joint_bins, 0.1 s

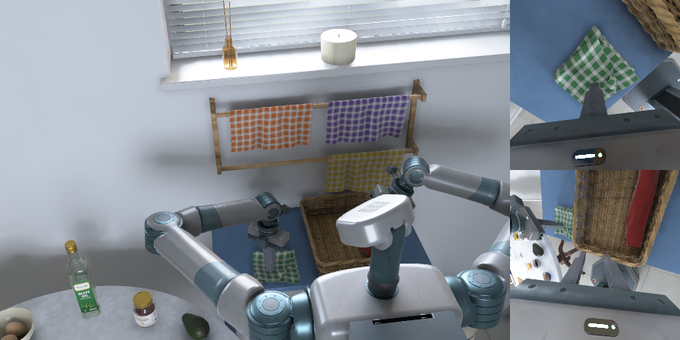R joints 82 48 -72 120 100 -75 72, 519 -107 168, 1 50 -86, -1 -86 -50, 45. L joints 90 41 -101 110 86 -80 31, 564 194 19, 0 0 -100, -63 -77 0, 0. Torso joints 613. Base. Camera -752 311 1364, 81 -5 -58, -10 -99 -5

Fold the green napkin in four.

128 128 128 128 128 128 128 90 128 127 128 129 128 128 130 1 128 128 128 128
